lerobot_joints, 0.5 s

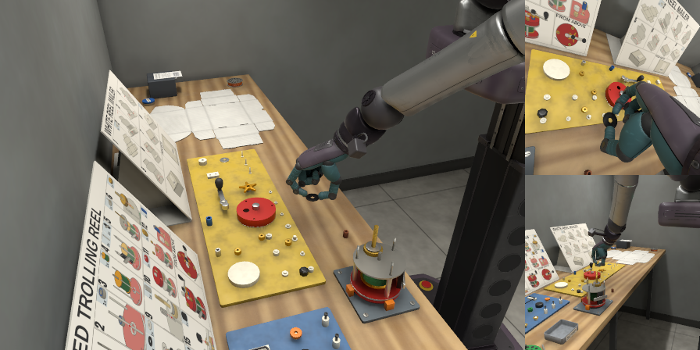R joints -73 84 -46 121 -20 -22 113, 437 89 118, 3 3 -100, 89 -46 1, 12, tips 17 27 107, 18 65 108, 7 45 63, -10 43 56, -22 41 51. Torso joints 879. Base. Camera 629 773 614, -11 -84 -53, -99 15 -3
{"j1.pos": -72.8, "j2.pos": 83.8, "j3.pos": -45.5, "j4.pos": 120.8, "j5.pos": -19.7, "j6.pos": -22.5, "j7.pos": 112.6, "grip.pos": 13, "thumb_x.pos": 17.3, "thumb_y.pos": 27.4, "thumb_z.pos": 107.1, "index_x.pos": 17.8, "index_y.pos": 64.5, "index_z.pos": 108.5, "middle_x.pos": 6.6, "middle_y.pos": 45.1, "middle_z.pos": 63.1, "ring_x.pos": -10.1, "ring_y.pos": 43.2, "ring_z.pos": 56.1, "little_x.pos": -21.7, "little_y.pos": 41.2, "little_z.pos": 51.4, "t1.pos": 879.3, "forward.pos": 0.0, "left.pos": 0.0, "turn_left.pos": 0.0}

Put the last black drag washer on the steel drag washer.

{"j1.pos": -87.3, "j2.pos": 69.0, "j3.pos": -38.0, "j4.pos": 119.4, "j5.pos": -14.5, "j6.pos": 4.8, "j7.pos": 120.0, "grip.pos": 0, "thumb_x.pos": 17.5, "thumb_y.pos": 31.3, "thumb_z.pos": 104.9, "index_x.pos": 18.7, "index_y.pos": 58.8, "index_z.pos": 106.0, "middle_x.pos": 6.6, "middle_y.pos": 44.3, "middle_z.pos": 62.9, "ring_x.pos": -10.2, "ring_y.pos": 43.5, "ring_z.pos": 55.8, "little_x.pos": -21.2, "little_y.pos": 40.5, "little_z.pos": 51.4, "t1.pos": 878.4, "forward.pos": 0.0, "left.pos": -0.1, "turn_left.pos": 0.0}
